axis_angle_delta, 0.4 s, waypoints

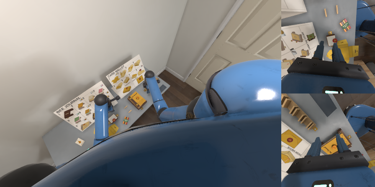R 493 -255 151, 0 0 -100, -99 10 0, 50. L 403 104 216, 8 -3 -100, -100 -2 -8, 30. Base. Camera 91 -24 951, 43 -17 -89, -37 -93 0

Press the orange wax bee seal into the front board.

right position: 0.0 -1.2 0.6; rotation: -0.89 0.45 -0.02 0.3
left position: -0.1 0.0 0.0
base: 0.0 0.0 0.0
